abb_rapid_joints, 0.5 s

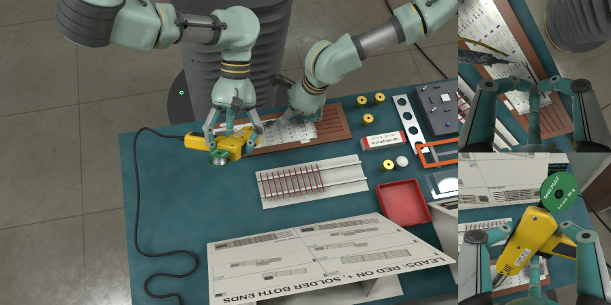R joints 112 12 -120 124 -154 103 33, 516 -77 167, 67 -19 -72, -51 -82 -27, 63, tips 0 -42 146, 33 18 146, -34 20 146. L joints 96 34 -120 120 -116 63 -111, 407 111 21, 0 -18 -98, -100 0 0, 13, tips 0 14 133, 13 -8 133, -13 -8 132. Torso joints 339. Base. Camera 859 -129 951, -38 5 -92, 18 98 -2
T_ROB_R: MoveAbsJ [111.6,12.4,-119.8,123.9,-154.5,103.3,32.7], vmax, fine, tool0;
T_ROB_R: g_MoveTo 63.3;
T_ROB_R: Set_thumb [0.0,-41.6,146.1];
T_ROB_R: Set_index [33.3,18.5,146.4];
T_ROB_R: Set_middle [-33.9,19.9,145.6];
T_ROB_L: MoveAbsJ [95.7,34.1,-120.0,119.6,-116.1,63.1,-111.1], vmax, fine, tool0;
T_ROB_L: g_MoveTo 13.5;
T_ROB_L: Set_thumb [0.0,14.3,132.7];
T_ROB_L: Set_index [12.7,-7.7,132.6];
T_ROB_L: Set_middle [-12.9,-7.8,132.4];
Set_torso [338.8];
Set_base [0.0,0.0,0.0];

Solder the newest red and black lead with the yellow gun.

T_ROB_R: MoveAbsJ [110.7,11.3,-120.1,123.7,-155.1,103.7,33.5], vmax, fine, tool0;
T_ROB_R: g_MoveTo 48.7;
T_ROB_R: Set_thumb [1.0,-12.5,137.0];
T_ROB_R: Set_index [5.1,-10.4,129.4];
T_ROB_R: Set_middle [-18.0,9.1,139.9];
T_ROB_L: MoveAbsJ [92.9,41.6,-117.2,120.3,-112.3,55.5,-116.5], vmax, fine, tool0;
T_ROB_L: g_MoveTo 13.1;
T_ROB_L: Set_thumb [0.0,14.1,132.7];
T_ROB_L: Set_index [13.1,-7.5,132.5];
T_ROB_L: Set_middle [-12.6,-7.8,132.4];
